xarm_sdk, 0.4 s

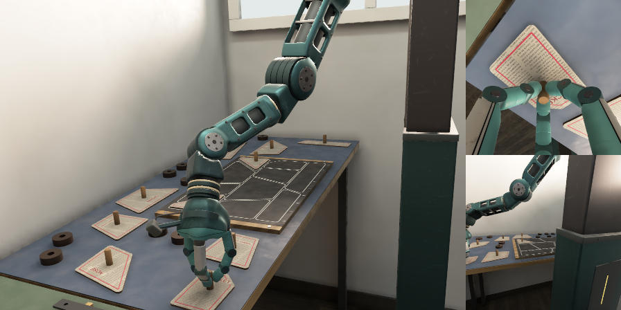R 261 463 850, 0 0 -100, 21 -98 0, 8, tips 0 -12 151, 10 6 151, -11 7 151. Base. Camera -77 1104 1287, 38 -89 -27, -93 -37 -6
arm.set_servo_cartesian([261.3, 463.2, 850.0, -180.0, -0.2, 12.2])
arm.set_gripper_position(46)
arm.move_thumb(0.0, -11.7, 151.1)
arm.move_index(10.3, 6.0, 151.3)
arm.move_middle(-11.4, 6.6, 151.2)
base.move(0.0, 0.0, 0.0)

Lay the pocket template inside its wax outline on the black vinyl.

arm.set_servo_cartesian([265.2, 462.8, 867.7, -179.8, 0.3, 12.7])
arm.set_gripper_position(0)
arm.move_thumb(0.0, 5.5, 142.1)
arm.move_index(-10.7, -6.1, 136.3)
arm.move_middle(10.7, -6.5, 136.2)
